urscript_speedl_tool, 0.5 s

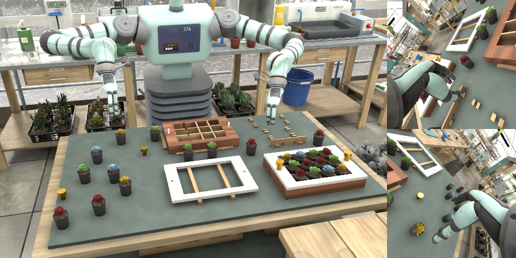R -276 524 1085, 0 100 0, 21 0 -98, 81, tips 13 -10 103, 18 89 104, 3 90 105. L 273 588 1113, 1 100 -1, 22 1 98, 30, tips 13 -18 104, 18 -60 105, 3 -61 106. Base. Camera 699, 0 49 87, 100 0 0

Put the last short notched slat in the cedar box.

speedl(in_tool([0.001, 0.000, 0.000, 0.00, 0.00, 0.00]), a=5) # right
rq_move(0) # right
set_thumb([0.000, 0.000, 0.000]) # right
set_index([0.000, 0.000, 0.000]) # right
set_middle([0.000, 0.000, 0.000]) # right
speedl(in_tool([-0.138, -0.003, 0.069, -0.03, 0.03, -0.78]), a=5) # left
rq_move(160) # left
set_thumb([0.000, 0.000, 0.000]) # left
set_index([0.000, 0.000, 0.000]) # left
set_middle([0.000, 0.000, 0.000]) # left
set_base([0.000, 0.000, 0.000])
